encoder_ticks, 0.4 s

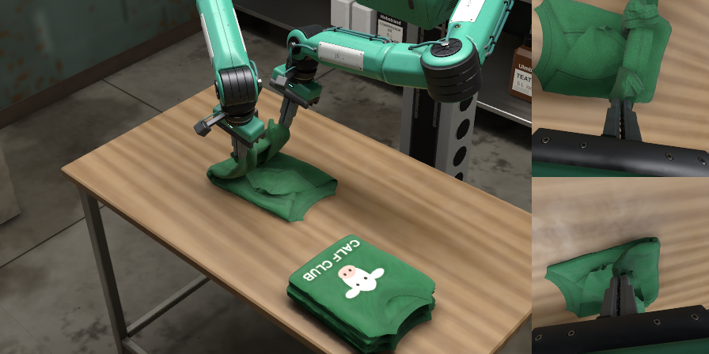R joints 90 1 -111 62 -78 87 -124, 641 8 139, -16 -22 -96, 7 -98 21, 2. L joints 82 24 -102 115 65 -69 101, 486 -6 138, 18 -19 -96, 7 -98 21, 3. Torso joints 706. Base. Camera 1566 1124 1177, -53 -59 -61, -72 69 -5
3073,2061,779,2750,1157,3032,633,2,2986,2322,889,3354,2789,1261,3198,3,706,0,0,2048

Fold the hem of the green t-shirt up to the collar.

3073,2061,779,2750,1157,3033,633,0,2986,2322,890,3354,2789,1262,3198,1,706,0,0,2048
